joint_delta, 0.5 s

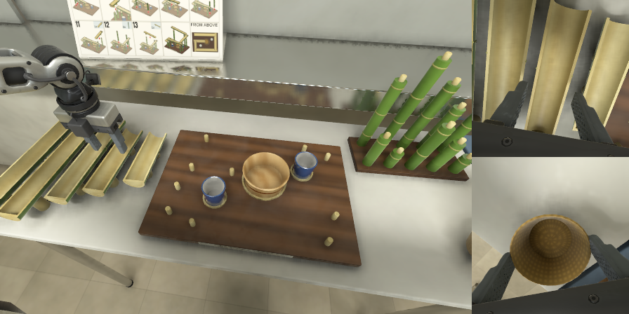R joints 75 92 -98 105 -95 68 -46, 322 -474 78, 0 0 -100, 86 -51 0, 95. L joints 92 64 -113 93 -90 69 29, 442 368 86, 0 0 -100, -1 -100 0, 58. Torso joints 445. Base. Head 8 52. Camera 115 10 512, 62 8 -78, 14 -99 0

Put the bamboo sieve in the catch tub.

R536422541608480590685490 L497499499498499496500500 T503 E500500
